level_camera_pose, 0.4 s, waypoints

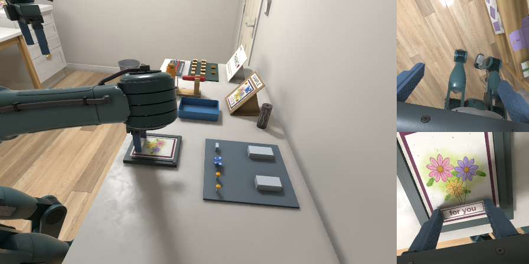R -157 490 583, 0 100 -1, -4 -1 -100, 61. L -493 242 730, 0 100 0, 76 0 -65, 110. Base. Camera 524, 4 60 80, 100 -7 0
R461623396500600499496499400061 L377561433500600500576500435110 B500500500

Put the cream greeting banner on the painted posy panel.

R461623396500600499496499400076
